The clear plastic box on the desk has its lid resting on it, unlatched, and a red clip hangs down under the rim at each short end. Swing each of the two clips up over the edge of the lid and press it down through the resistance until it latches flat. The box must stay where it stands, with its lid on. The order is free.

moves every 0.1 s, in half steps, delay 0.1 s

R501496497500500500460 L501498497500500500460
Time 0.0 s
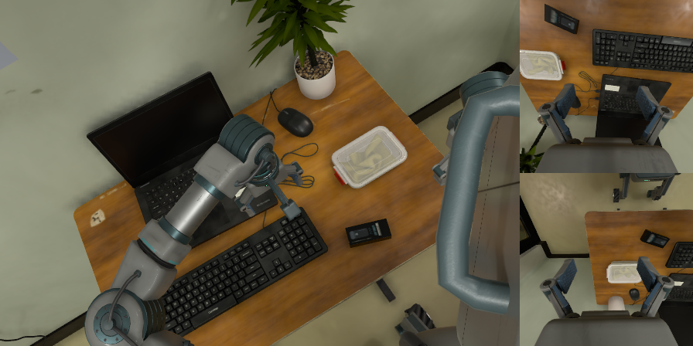C561 R550712350500600500414500448096e628670345 L461705339500600500414500448096e414662275

R499500503498504501460 L504500502500496496460
R499504513494512502460 L511506510497488492460
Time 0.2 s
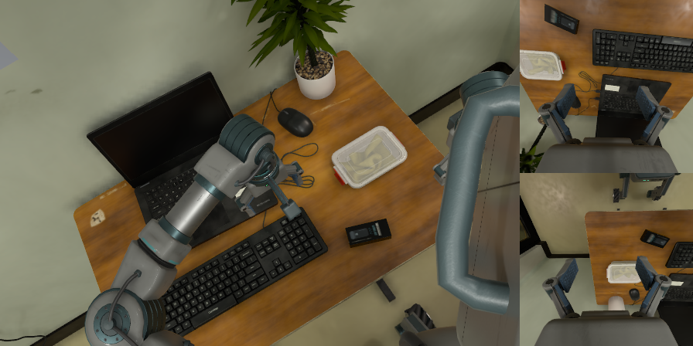C561 R550712350500600500414500449078e629670345 L461705340501600500415501448088e414663275

R497510528488522503470 L521514518496480486460
R496514538482530505500 L529522527496472479460
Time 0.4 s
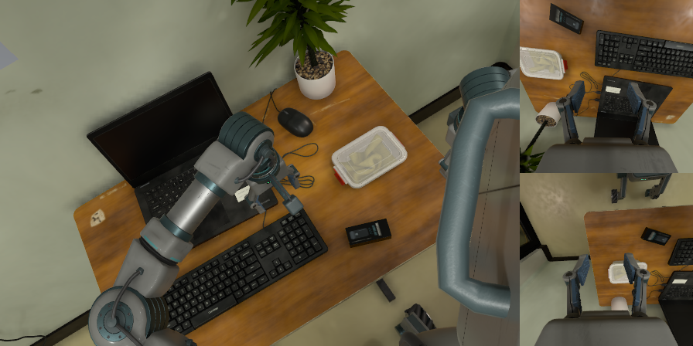C561 R549713353499600495410497456049e629671345 L463707342506600498419504441050e415664277

R497518547478536507500 L536526534495466474460
R494522554477540508500 L543528537494462473469
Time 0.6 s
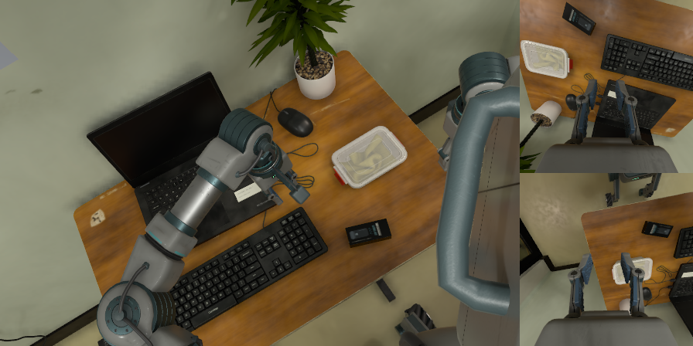C561 R549716359495599487405491469049e629673345 L467710345516599497428510431019e417668279

R493524555475544506500 L545530540493460471500
R493526555475544506500 L545532540492458469500
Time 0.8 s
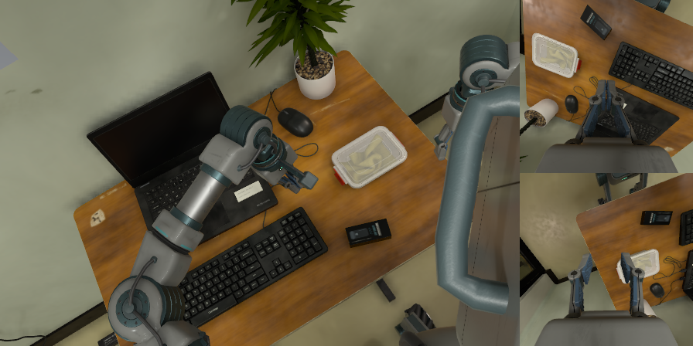C561 R548719365490597478402487486049e628674346 L472714350526596497440514421000e419672282

R493526555475544506500 L545534540494458468500
R493528555475544506500 L545534540495458470500
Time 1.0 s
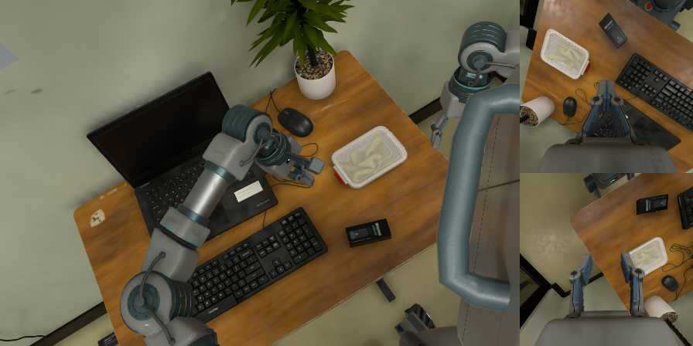C561 R547722371484594471401484504049e626675347 L477718355537593499455517412000e421677283

R490528554477544508500 L544534538495458470500
R489530553477546508500 L542534539495458470500
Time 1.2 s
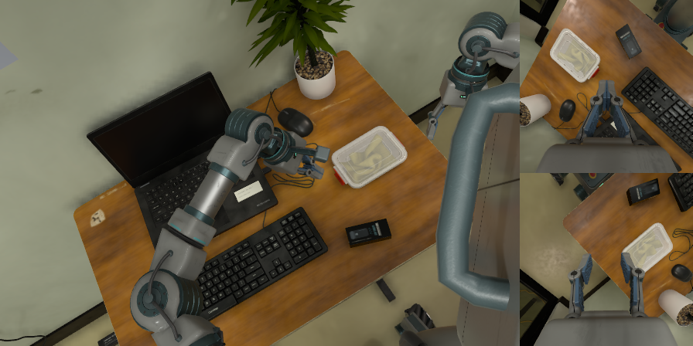C561 R546725378476591465404483521049e625677349 L482722359547588504472519406000e422682285

R486532549475546506500e478512514 L543534537494458468500
R484534549475544506500e471512518 L543536537494458468500
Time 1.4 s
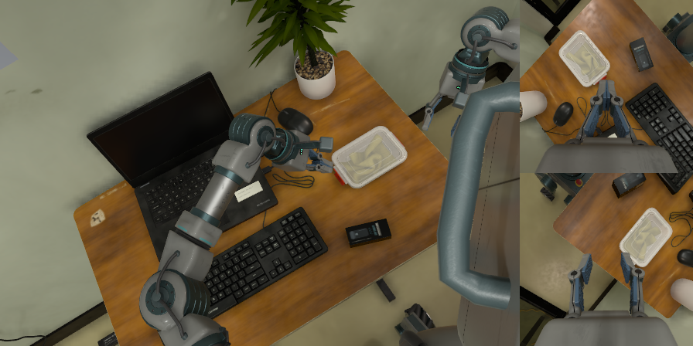C561 R545729383467586461410484539049e622679350 L487726364556582509489518402000e424687285

R483536547477544508500 L543538537495458470500
R480540544477544508500 L542538535493458471500
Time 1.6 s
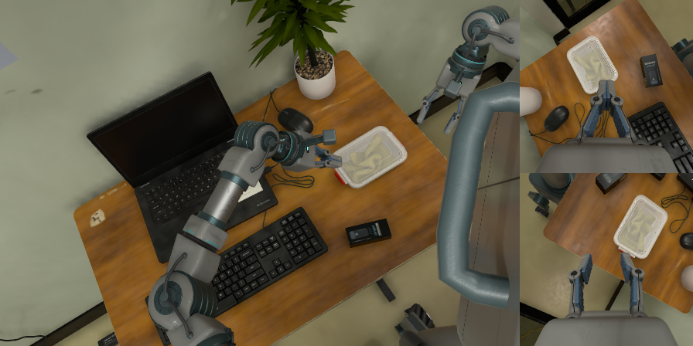C561 R543734389459581459418486555049e620680352 L491731368563576516506516401000e425693286

R480542535477542508500 L541536531493460471500
R479542526478540507500 L536536527494464473500
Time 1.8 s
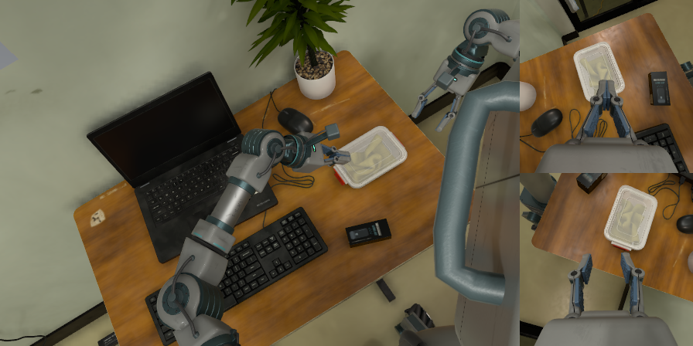C561 R541739394450576459428490569049e618683353 L496735372568570523522511403000e427698285

R479538516482534505500 L530532521496468476500
R480532506486528504500 L525526517497472481500
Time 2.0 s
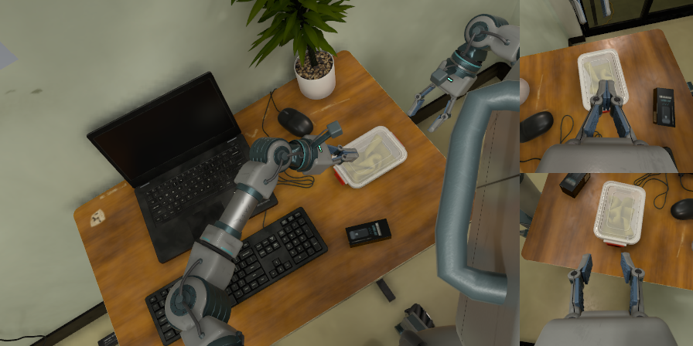C561 R539743396443572460438494578049e616686353 L499739375570564530535506406000e428703285

R483526499489524505500 L519522511497478485500
R488518496492518503500 L514516507500484488500
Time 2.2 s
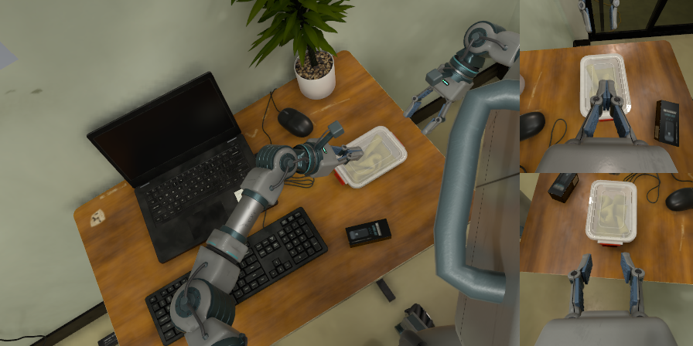C561 R537747396438569462445497584049e616688353 L501742377571561535543502410000e429706284

R490510495494512502500 L509510503500488493500
R494506494497508502500 L507504500500492496500
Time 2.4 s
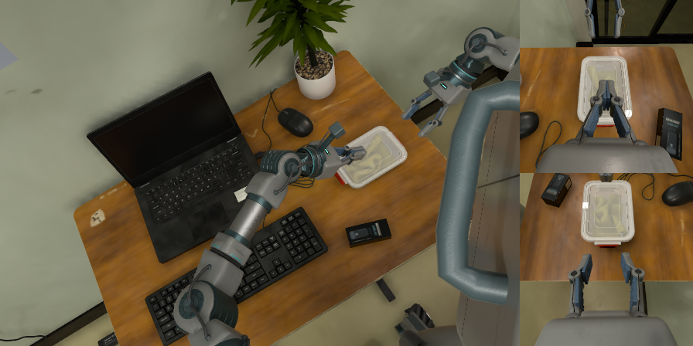C561 R536749396436568463449500586049e616689353 L503744378571559539547501412000e429708284

R495502496498504501500 L503500498501496497500
L501500497501498497500
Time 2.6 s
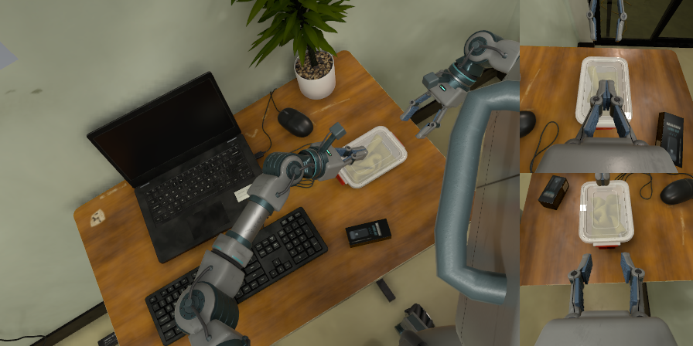C561 R535749396435567464451500587049e617689353 L503744378571558540548500413000e429708284

L499498498
hold
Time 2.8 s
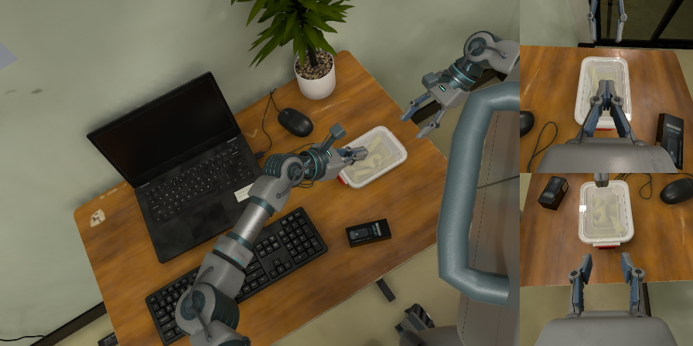C561 R535749396435567463451500587049e616689353 L503744378572557540549500413000e429709283

hold
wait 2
R500496496
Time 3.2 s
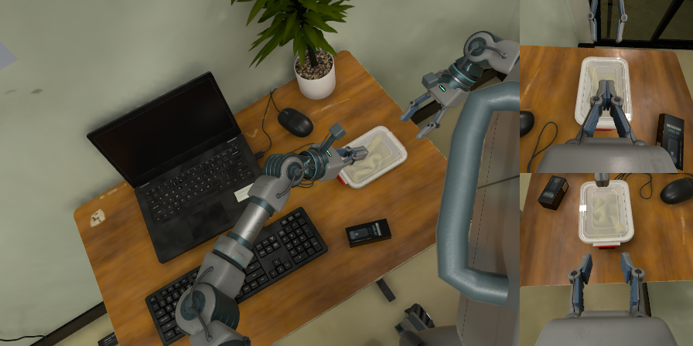C561 R535749396435567463451500587049e616689353 L503744378572557540549500413000e429709283

R498492494 L498494494
L500492493
R500494496
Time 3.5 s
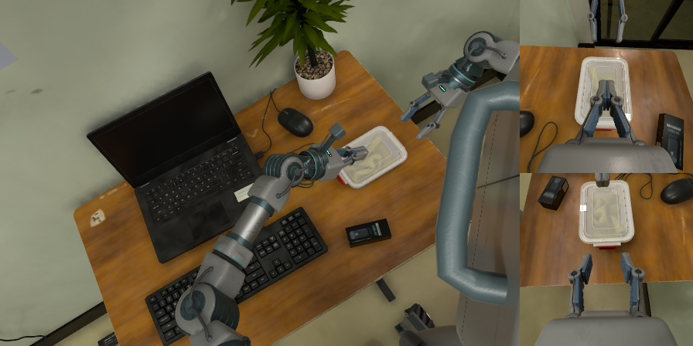C561 R535749395435567463451500587049e617689353 L503744378572557540549500413000e429708283

hold
hold
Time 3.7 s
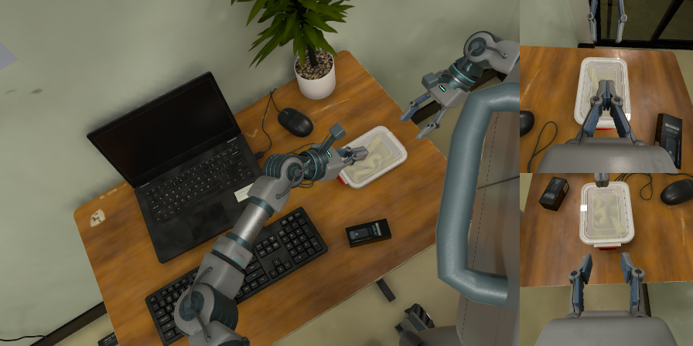C561 R535749395435567463451500587049e617689353 L503744377572557540549500413000e429708283

R491516494499500503500 L505510504
R482536490 L511522510500498500500
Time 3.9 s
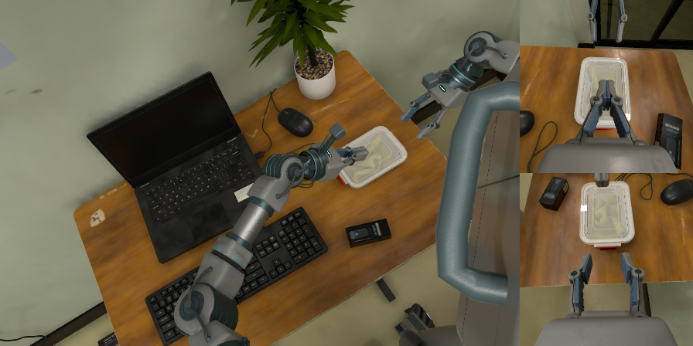C561 R535750395435566463451500587049e616690353 L504745378572557540549500413000e430709284

R475546487498500504500 L510528508
R474538486498498504500 L503524501
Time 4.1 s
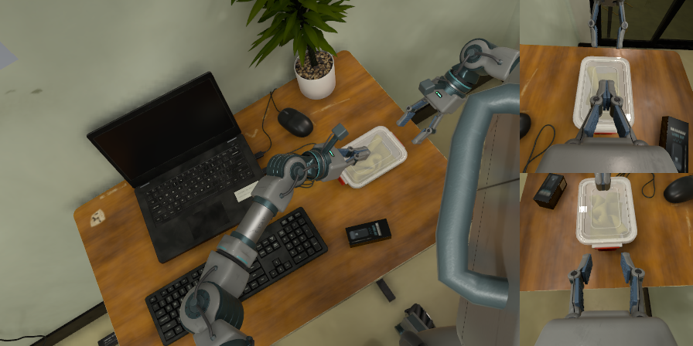C561 R532756394434565463451500587049e614693354 L505748379571557540550500413000e432711284

R479526485 L500520496
R482514488 L500516496
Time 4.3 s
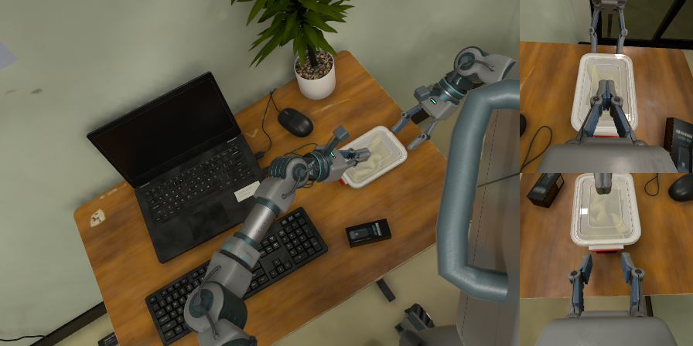C561 R530759393434564462450500587049e612695354 L505751379571557540550500413000e432712284

R490506492 L500514496
R494502494 L501514497
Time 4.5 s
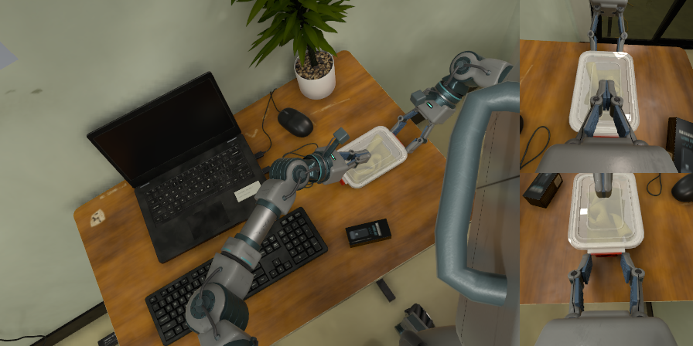C561 R528760392434564462450500587049e612695354 L505752379572557541550500413000e433713284

L501516497
hold
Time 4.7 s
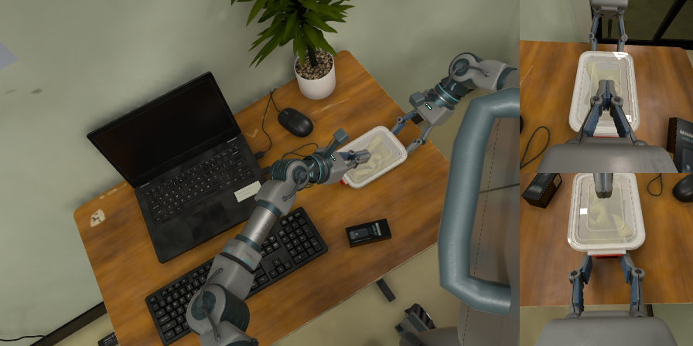C561 R528760392434564462450500587049e612695354 L505752379572556541550500413000e433713284

R499498498500500500486
hold
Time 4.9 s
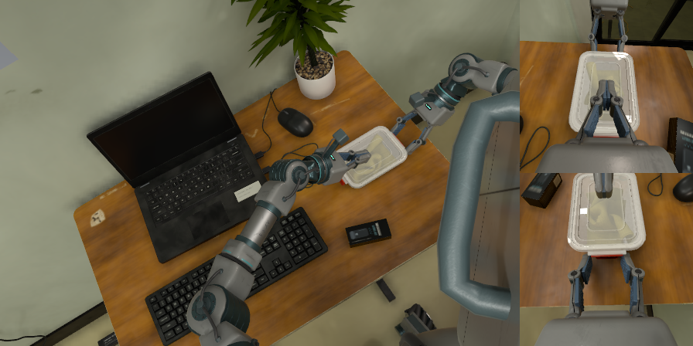C561 R528761392434564462450500587046e611696354 L505752379572556541550500413000e433713284

hold
hold
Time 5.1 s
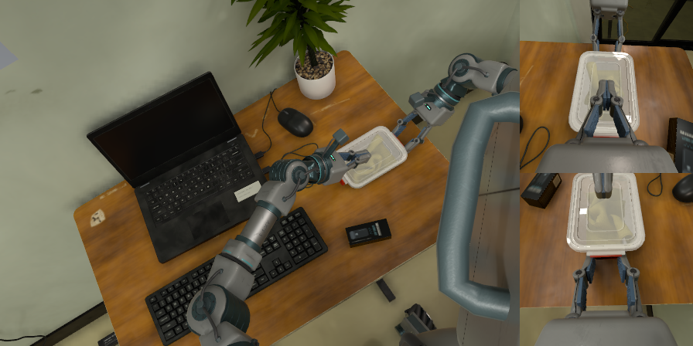C561 R528760392433564462450500587037e612696354 L505752379572556541550500413000e433713284

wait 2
R506496501503500493500 L501520497
R512496504507500486500e498478504 L501524497
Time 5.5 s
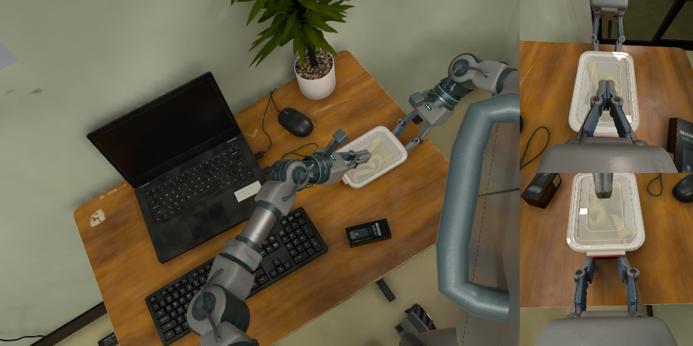C561 R528760392434565462450500587037e612695354 L505752379572556541550500413000e433713284

R517492508511500481500 L499526498
R521486510514500477500
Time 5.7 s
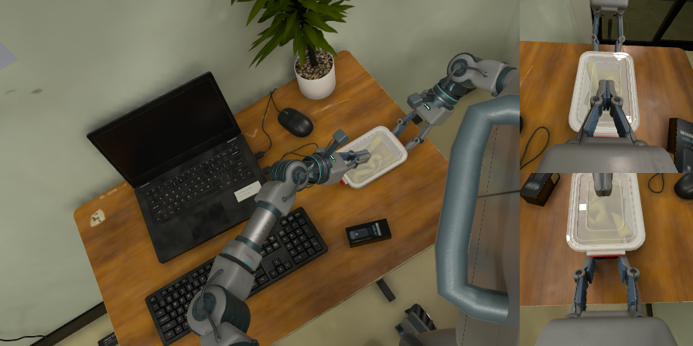C561 R529760392438570465451500587038e612692355 L505752379572555541549500413000e434713284

R518480510514500477500
R513476506512500478500
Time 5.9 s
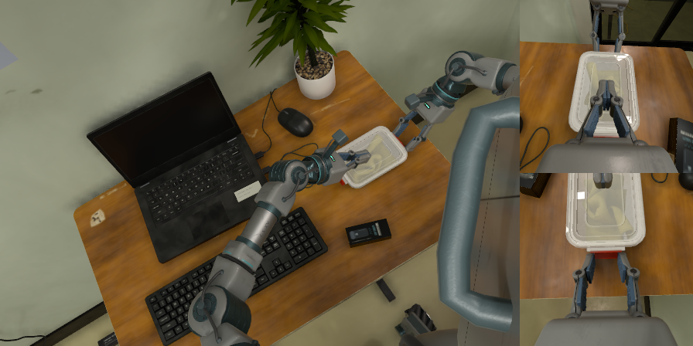C561 R531759393445578469450500587038e612689355 L505752379572555541549500413000e434713284

R507474503512500478500
R503474501514500477500
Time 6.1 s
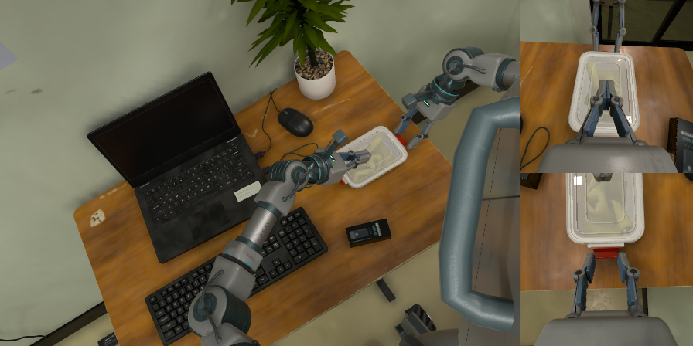C561 R532757394452583473451500587038e613685355 L505752379572555541549500413000e434713284

R499476498513500475500
R495476496511500476500
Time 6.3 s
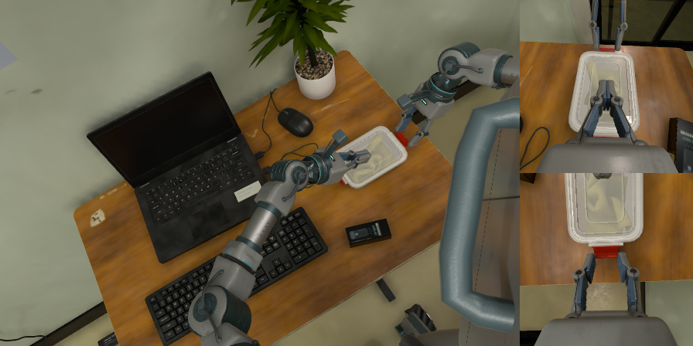C561 R532755394460589478451499587038e612682356 L505752379572555541549500413000e434713284

R491478494512500478500
R488480493512498478500
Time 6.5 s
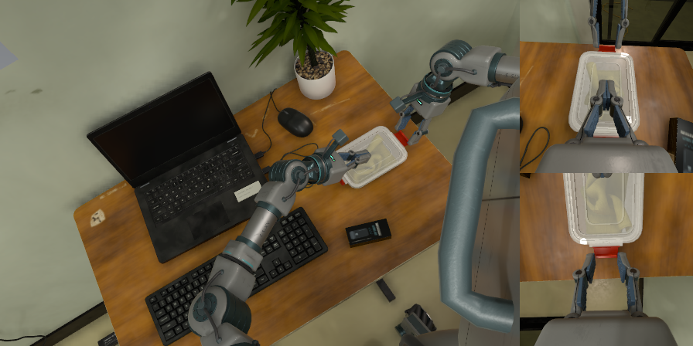C561 R531752394468593482451500587038e610680356 L505752379572555541549500413000e434713284

R485480491511498476500
R485482491513500475500
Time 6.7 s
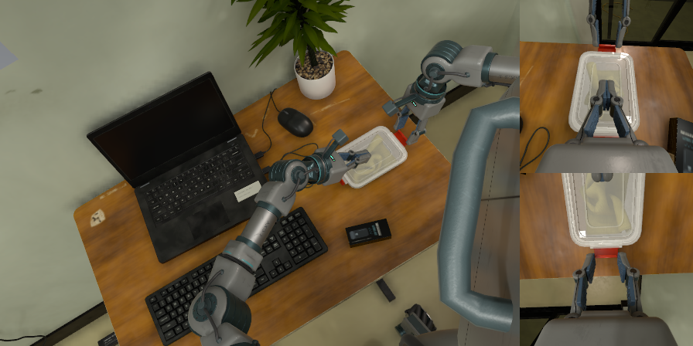C561 R530751393476596487450500587038e607678358 L505752379572555541549500413000e434713284

R485486491513500480500
R485488491509500485510
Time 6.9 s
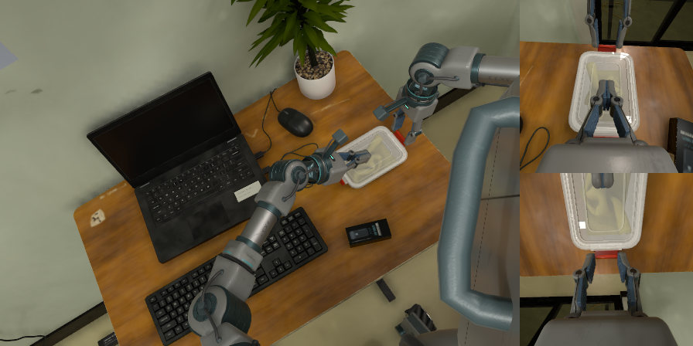C561 R529750392485599492451500587038e604676359 L505752379572555541549500413000e434713284

R490488495507500488507e472482508
R495486496503500491500
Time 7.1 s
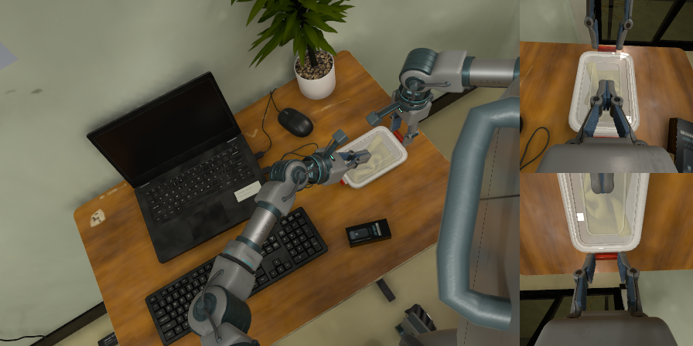C561 R527749391490599495451500587043e602674360 L505752379572555541549500413000e434713284

R500486500503500491500
R501484502505500492500
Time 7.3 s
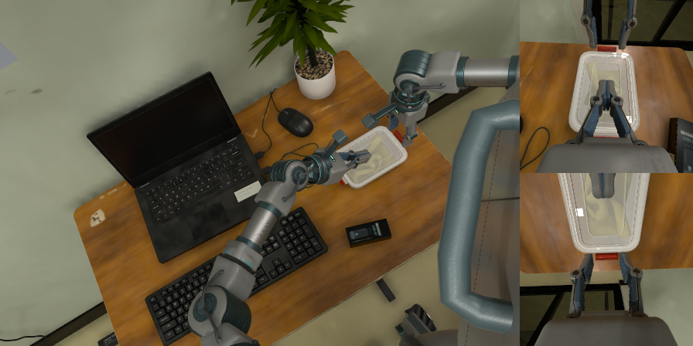C561 R527748391494600497451500587045e601672360 L505752379572555541549500413000e434714284

hold
R498496501501500497500
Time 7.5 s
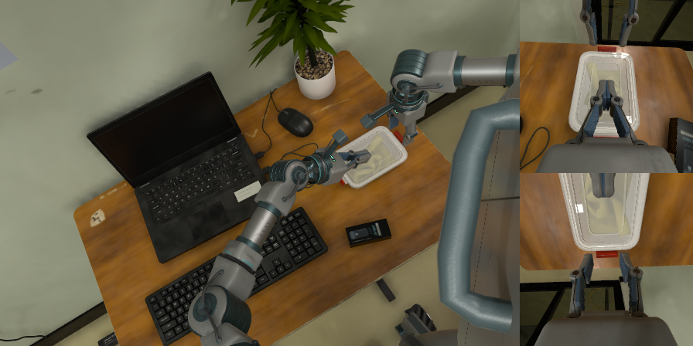C561 R527746391496600499451499587045e600672360 L505752379572555541549500413000e434714284

hold
R499498503500500500460
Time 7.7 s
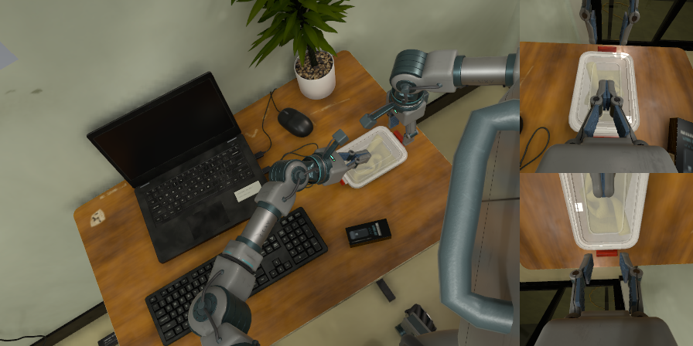C561 R527746391497600499451500587045e600672360 L505752379572555541549500413000e434714284

R501498502500500500460
R500498500500500500460
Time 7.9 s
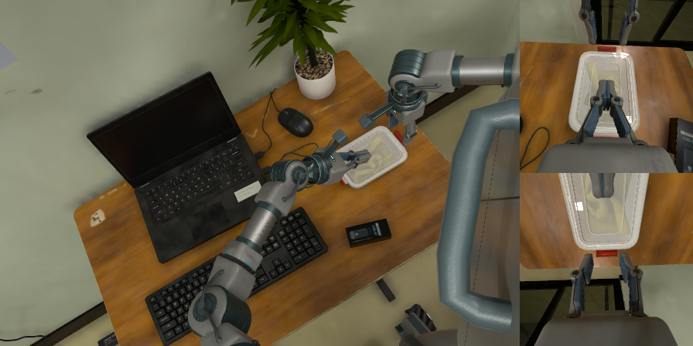C561 R527746391497600499451500587042e600672360 L505752379572555541549500413000e434714284

R500498500500500500463
hold
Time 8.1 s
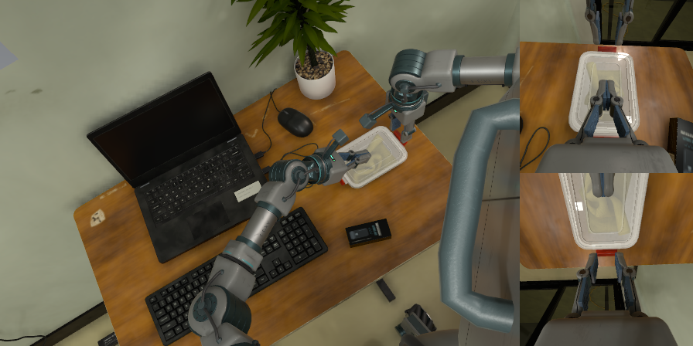C561 R527746391497600499451500587010e600672360 L505752379572555541549500413000e434714284

hold
R494504499
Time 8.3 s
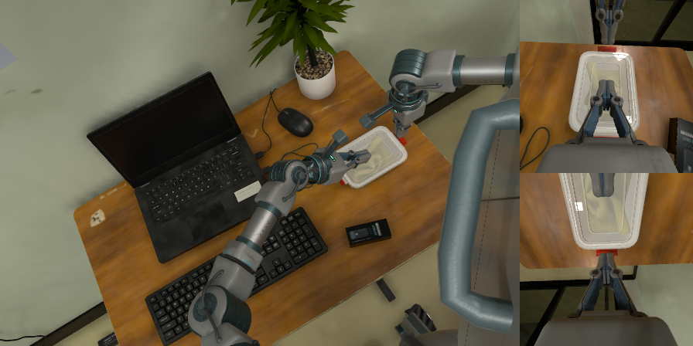C561 R527746391497600499451500587000e600672360 L505752379572555541549500413000e434714284

R488512493502500496500
R485516491503500493500
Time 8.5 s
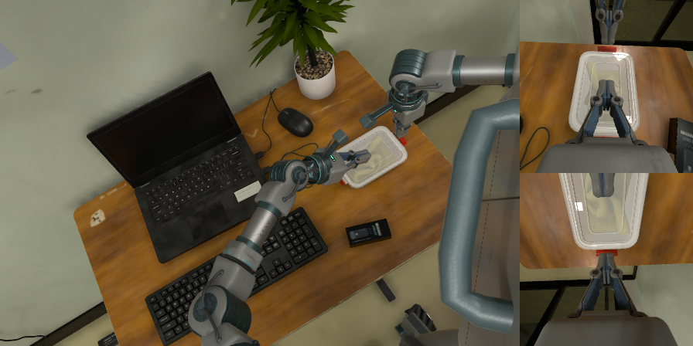C561 R527747391497600499451500587000e599672360 L505752379572555541549500413000e434714284

R482518490
R482518490
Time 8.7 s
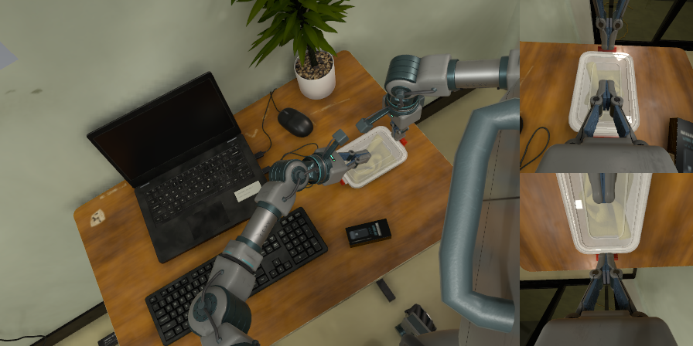C561 R525748390500600500451500587000e596672361 L505752379572555541549500413000e434714284

R486516493
R490520495
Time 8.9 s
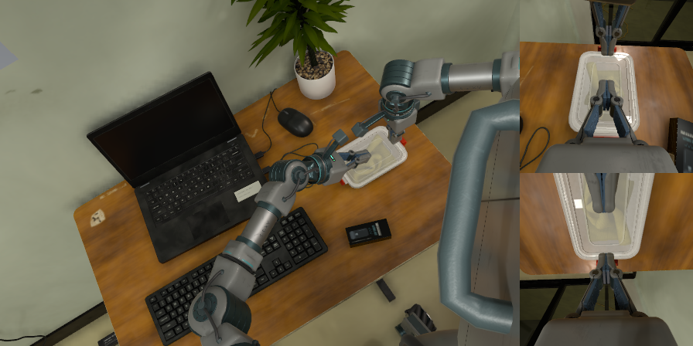C561 R523749388500600500451500587000e595673361 L505752379572555542549501413000e434714284

R494518499
R497518499
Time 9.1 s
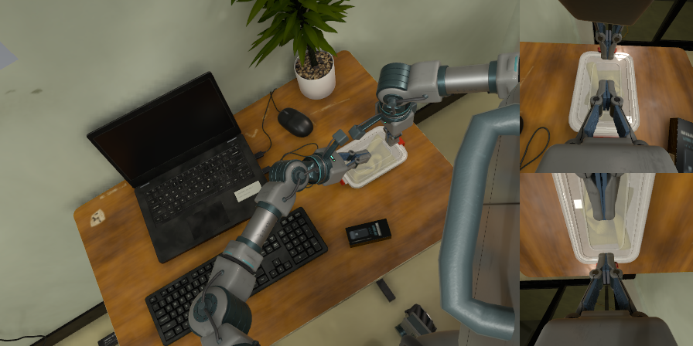C561 R522750388500600501451499587000e594673362 L505752379572555542549501413000e434714284

hold
hold
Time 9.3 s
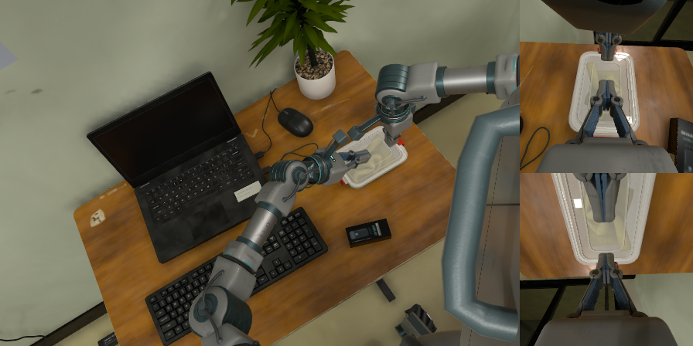C561 R521750388500600501451499587000e594673362 L505752379572555542550501413000e434714284

R501514502
hold
R508506505498500504500 L501520497
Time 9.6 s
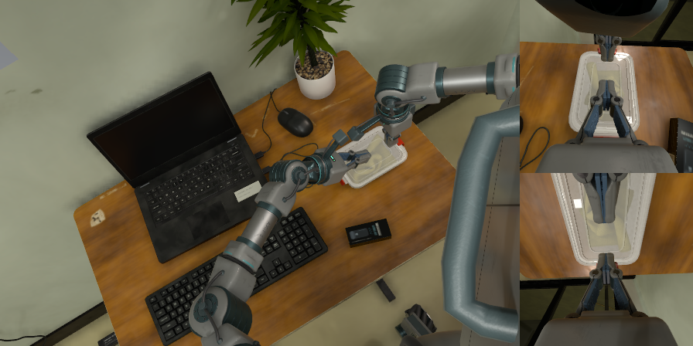C561 R521750388500600501451500587000e594673362 L505752379572555542550501413000e434714284

R516492511495500508500 L501510497
R520480513491500515500 L500500496
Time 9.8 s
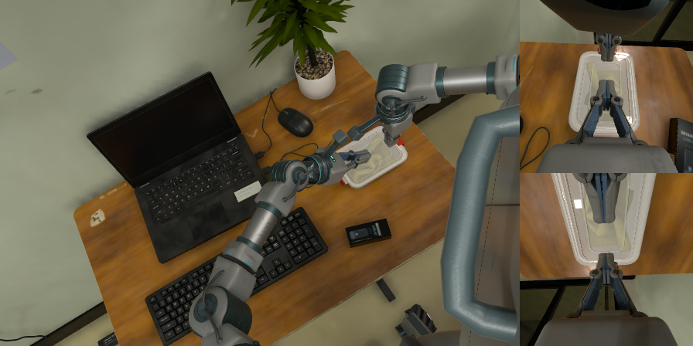C561 R522750388498600500451500587000e596673361 L505752379572555542550501413000e434713284

R509468503484500527500 L500488496
R493468493481500534500 L498476494
